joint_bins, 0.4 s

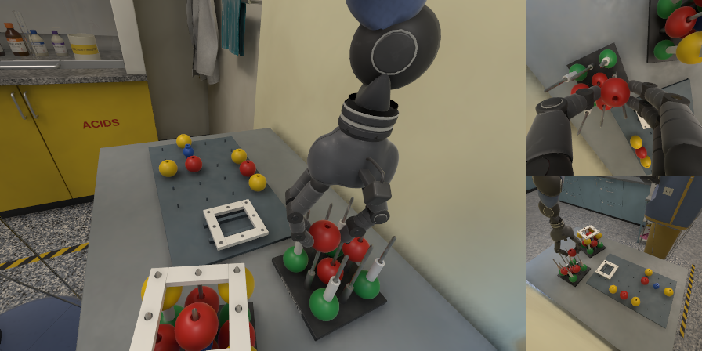R joints 121 39 -132 91 -69 23 -19, 842 -364 179, 0 0 -100, -92 39 0, 41, tips 0 -32 176, 15 31 178, -15 32 178. Torso joints 688. Base. Camera 628 -567 471, 34 74 -59, 93 -35 9

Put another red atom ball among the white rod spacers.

109 132 136 127 133 113 129 44 128 128 128 128 128 128 128 128 128 128 128 128 128
